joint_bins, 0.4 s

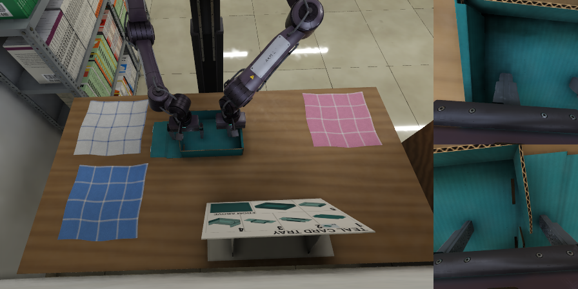R joints 15 6 -19 71 -54 -78 -108, 462 -105 15, 0 0 -100, -2 -100 0, 110. L joints 59 17 -95 66 -64 -22 -46, 464 75 21, 0 1 -100, -2 -100 -1, 0. Torso joints 878. Base. Camera 964 12 871, -47 0 -88, 5 100 -2

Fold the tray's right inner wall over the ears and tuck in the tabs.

128 128 128 128 128 128 128 255 127 127 127 125 130 128 126 0 128 128 128 128
